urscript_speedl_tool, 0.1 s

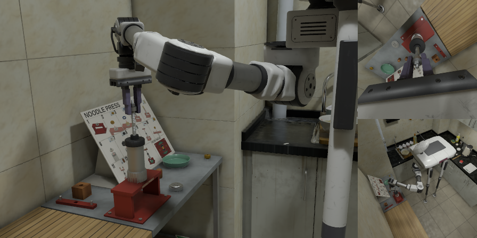R -140 196 979, -1 100 1, -78 0 -63, 21. Base. Camera 501, -1 23 97, 100 4 0

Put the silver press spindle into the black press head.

speedl(in_tool([0.000, 0.000, 0.000, 0.00, 0.00, 0.00]), a=5)
rq_move(172)
set_base([0.000, 0.000, 0.00])
